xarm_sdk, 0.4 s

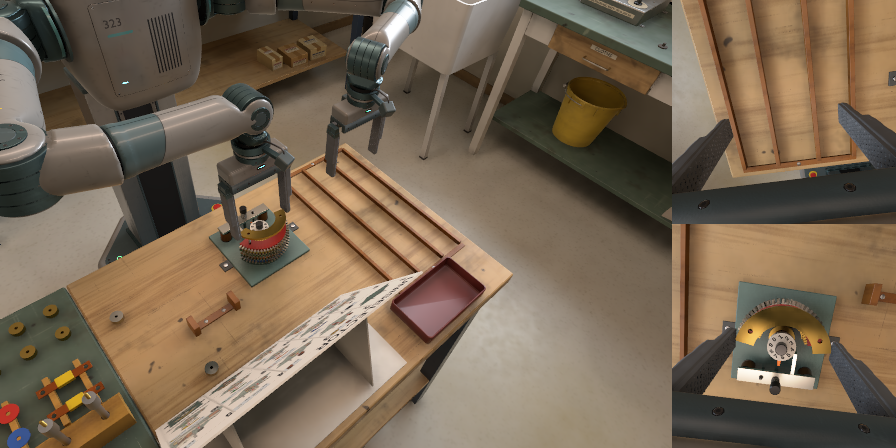R 542 0 107, 9 0 -100, 0 -100 0, 113. L 520 282 111, 0 0 -100, 0 -100 0, 128. Base. Camera 1067 -339 821, -44 48 -76, 66 75 9
right.set_servo_cartesian([541.7, 0.2, 107.0, -179.8, -5.1, 0.2])
right.set_gripper_position(752)
left.set_servo_cartesian([520.1, 281.8, 111.0, -180.0, -0.2, 0.1])
left.set_gripper_position(850)
base.move(0.0, 0.0, 0.0)

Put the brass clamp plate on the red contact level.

right.set_servo_cartesian([541.2, 1.2, 104.7, -179.8, -5.1, 0.2])
right.set_gripper_position(697)
left.set_servo_cartesian([520.0, 282.0, 111.0, -180.0, -0.2, 0.1])
